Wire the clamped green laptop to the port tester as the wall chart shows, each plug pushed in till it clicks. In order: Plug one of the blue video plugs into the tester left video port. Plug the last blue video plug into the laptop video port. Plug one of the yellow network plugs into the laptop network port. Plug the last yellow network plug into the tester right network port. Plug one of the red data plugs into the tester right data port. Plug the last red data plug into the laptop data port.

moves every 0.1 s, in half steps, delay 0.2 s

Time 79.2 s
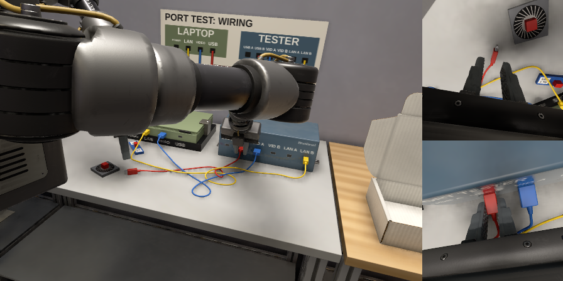C525 R532610470513588546596500472015e535535380 L448604441509599504464500593026e410495474

R498500496500500500500
hold
hold
R497500498500500500515 L497512501500502500500
R499500497500500500510 L497526501498504499500
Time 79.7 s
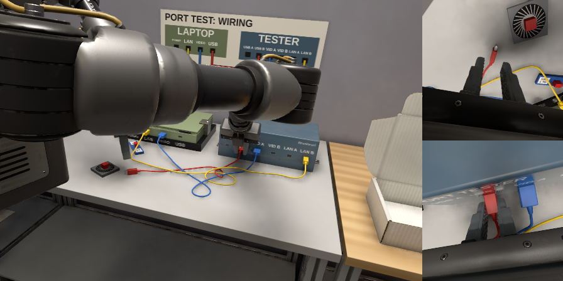C525 R532610470514587547596500472015e536535379 L448604441509599504464500593026e410495474

L493544503497504501500
R498498499 L492554505500504500500
R498490496 L495552504500504500500e507540504
R497482491 L500542500
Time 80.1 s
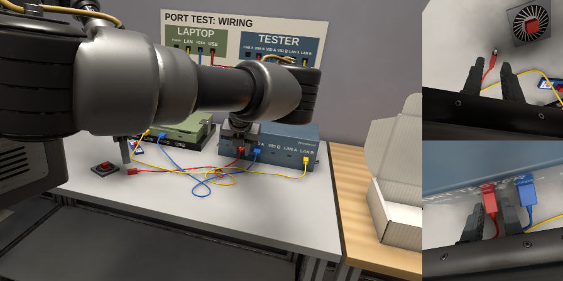C525 R532611470514587547596500472025e536535379 L447610442509600503467501594026e411503476

R496470483 L500528500
R493462478 L499516497e500524504
R494462480 L498506499e497518505
R494466484 L500502500
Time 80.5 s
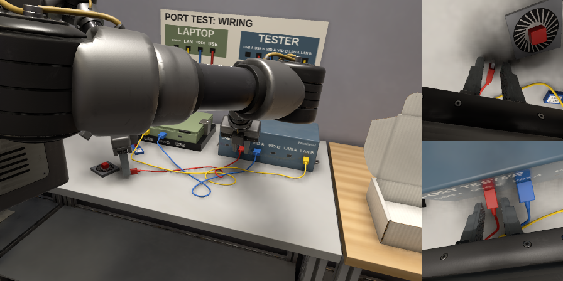C525 R532606467514587547596500472025e538533377 L447618442509600502468501595026e412508476

R497480491
hold
hold
L500500500500500500474
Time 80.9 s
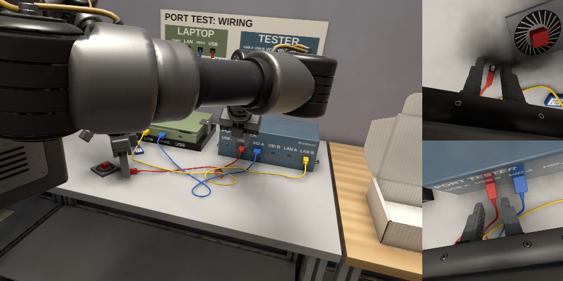C525 R531600465514587547596500472025e540530375 L447619442509600503468501595026e411510477

hold
hold
hold
hold
